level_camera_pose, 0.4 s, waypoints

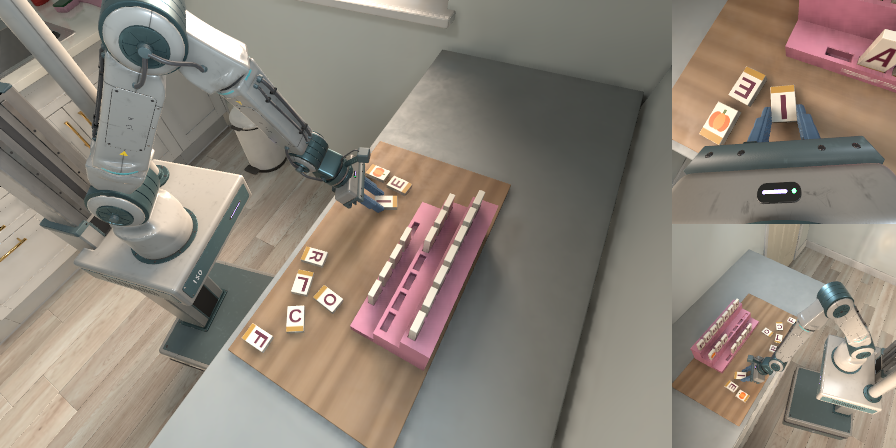R 26 689 522, 64 77 -4, -8 1 -100, 35. Base. Camera 718, -9 83 55, 99 11 0
R506672380564577496492501400035 B500500500

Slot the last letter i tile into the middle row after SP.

R508652376564576494520475405026
